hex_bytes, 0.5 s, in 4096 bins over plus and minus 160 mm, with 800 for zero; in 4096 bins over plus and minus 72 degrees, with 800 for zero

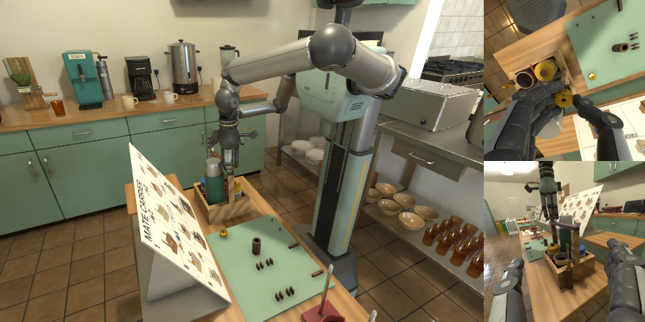R -74 494 1083, -8 3 -100, -100 1 8, 126, tips 0 -75 145, 23 74 147, 0 74 147, -23 74 147. L -43 446 783, 0 100 4, -4 4 -100, 23, tips 0 20 145, 23 -10 145, 0 -21 148, -23 -10 145. Base. Camera 682, 0 48 88, 100 0 0

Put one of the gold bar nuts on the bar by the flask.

7FF8018008008008000008008008008008008008008008008008008007F77EF8047D8812D6EEF68008018018007F27FF8007FF7FC8007F27FF800800800
